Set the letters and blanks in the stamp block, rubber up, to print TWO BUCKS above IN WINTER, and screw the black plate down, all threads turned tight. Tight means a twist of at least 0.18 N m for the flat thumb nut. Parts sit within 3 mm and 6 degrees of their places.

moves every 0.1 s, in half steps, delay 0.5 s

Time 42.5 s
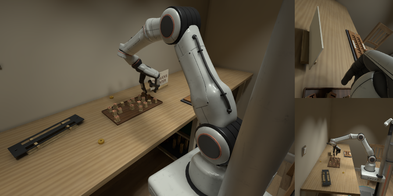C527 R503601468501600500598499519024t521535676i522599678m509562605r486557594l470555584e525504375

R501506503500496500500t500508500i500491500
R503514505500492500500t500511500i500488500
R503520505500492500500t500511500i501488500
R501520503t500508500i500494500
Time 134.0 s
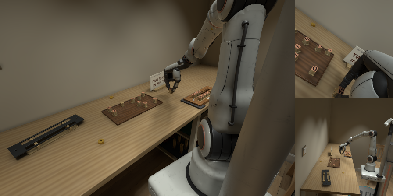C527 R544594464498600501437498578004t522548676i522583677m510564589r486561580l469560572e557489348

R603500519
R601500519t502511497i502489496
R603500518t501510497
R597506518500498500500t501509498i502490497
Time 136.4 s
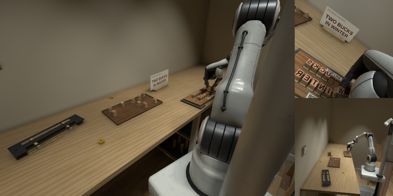C527 R605597476498600501436498576004t522548676i523583678m510564589r486561580l469560572e579500370

R498518499t501506498i501493498
R498514499t501509498i501492498
R499508497t501512496i502488496
R499504497
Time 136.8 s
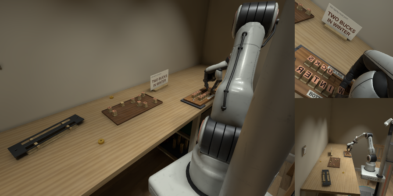C527 R606603476499600500433500575004t522548676i523583678m510564589r486561580l469560572e580502373

Rt501511497
Rt501513496i502488496
Rt501516495i502486495
Ri502485495
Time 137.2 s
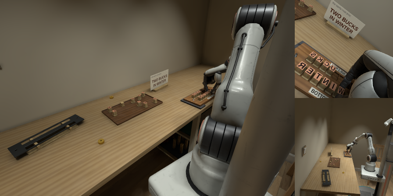C527 R606606476499600500433500575004t522548676i522583678m510564589r486561580l469560572e581503374

Rt501509498i501492498
R501496498t500501500i500499500
Rt500499500i500501500
Rt500498500i500501500
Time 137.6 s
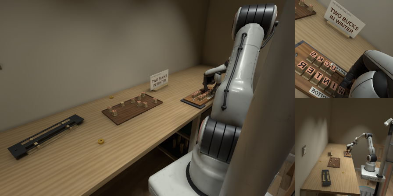C527 R606606476499600500433500575004t522548676i523582677m510564589r486561580l469560572e581503374

R499498497t500498500i500502500
Rt501497500
Ri500502500
Rt500499500i499503500m500500503r500499502l500499502
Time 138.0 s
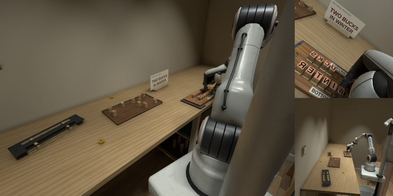C527 R606606476499600500433500575005t522547676i522584678m510564589r486561580l469560572e581503374

R499492497i499503500m499501506r500496505l501496504
R499480497t499500500i499503500m499499506r500497509l500498506
R489466496500498500500t500496500i500505500m499498510r500499506l501497505
R469460490500490500500t500491501i500509500m500498508r500500504l501499507
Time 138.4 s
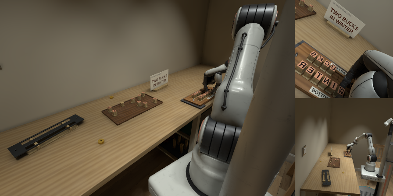C527 R606606476499600500433500575010t522544676i522586678m510564589r486561580l469560572e581503374

R446460485501482498500t500492500m500501505r500500503l501499506
R422470482498474499500m500500503r500500503l500501504
R402480478498468499500t500498500m500500503r500500503l500500502
R401492475500468500500r500500503
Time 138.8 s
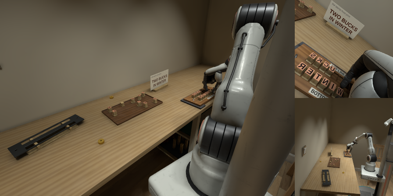C527 R605602476499600500433499574013t522543676i522591678m509563597r486557588l469556578e580502373

R400496473499468502500m500500502
R399500475497466501500l501500500
R398500477497466501500
R396498476499466504500
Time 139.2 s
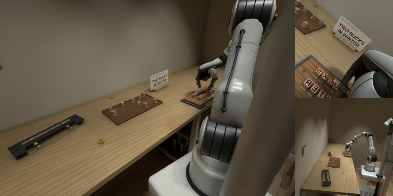C527 R589596472501600500420500560024t521535676i522598678m509562603r486557591l469556584e574498369

R399498475499466504500
R397500474497466501500
R397500474497468501500
R399500475499468502500
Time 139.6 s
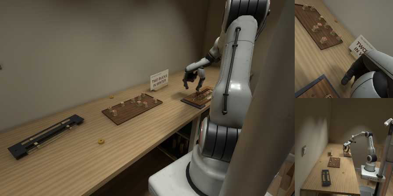C527 R567596467501600500408501538025t521534677i522599678m509562605r486557593l470555584e567496367

R399500475499466502500
R397500474499466502500
R399498475499468504500
R396498476499466504500
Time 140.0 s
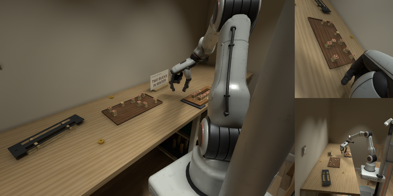C527 R545595462501600500401501514025t521534677i522599678m509562605r486557593l470555584e560495367

R400502477499466502500
R401508475499468502500
R401512475499468502500
R407518477499468502500
